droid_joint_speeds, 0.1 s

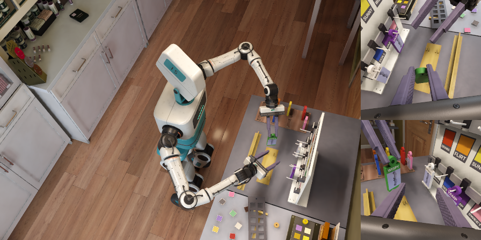R joints 69 53 -82 104 97 -19 -22, 568 -60 192, 48 78 -40, 84 -54 -2, 71. L joints 99 45 -101 98 110 -47 -22, 541 71 215, 24 -59 -77, -93 -37 0, 27. Torso joints 383. Base. Camera 590 -928 1897, -29 47 -83, 93 35 -13

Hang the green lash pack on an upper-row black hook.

[-0.59, -0.07, 0.86, -0.36, 1.34, -0.86, -1.87, 0.45, -0.15, -0.38, 0.27, -0.27, 0.26, -0.26, -0.60, 0.81, 0.000, 0.000, 0.000, 0.00]
